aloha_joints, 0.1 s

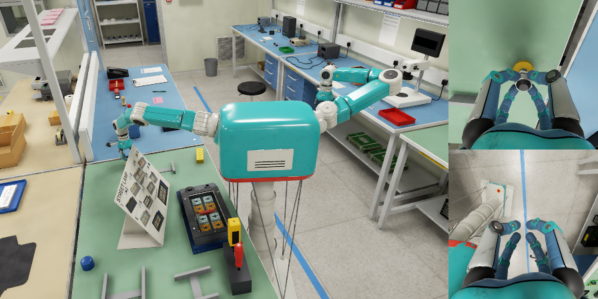R joints 116 99 -100 134 -66 85 -3, 300 -342 310, 0 0 -100, -56 -83 0, 17, tips 0 -15 123, 16 0 123, 0 15 123, -15 0 123. L joints 57 85 -106 49 -47 57 28, 339 742 49, -1 0 -100, 41 91 0, 23, tips 0 18 122, 15 0 121, 0 -19 122, -18 0 122. Torso joints 530. Base. Camera -1255 206 1071, 85 -1 -53, -3 -100 -3
[0.997, 1.477, -1.854, 0.855, -0.818, 0.991, 0.486, 0.18, 0.000, 0.018, 0.122, 0.015, 0.000, 0.121, 0.000, -0.019, 0.122, -0.018, 0.000, 0.122, 2.017, 1.731, -1.742, 2.346, -1.158, 1.475, -0.049, 0.13, 0.000, -0.015, 0.123, 0.016, 0.000, 0.123, 0.000, 0.015, 0.123, -0.015, 0.000, 0.123, 0.530, 0.000, 0.000, 0.000]

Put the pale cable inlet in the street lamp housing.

[1.049, 1.526, -1.861, 0.915, -0.858, 1.011, 0.521, 0.06, 0.000, 0.003, 0.115, -0.003, 0.000, 0.111, 0.000, 0.003, 0.110, 0.003, 0.000, 0.111, 2.017, 1.732, -1.742, 2.347, -1.158, 1.475, -0.049, 0.13, 0.000, -0.015, 0.123, 0.015, 0.000, 0.123, 0.000, 0.015, 0.123, -0.015, 0.000, 0.123, 0.530, 0.000, 0.000, 0.000]
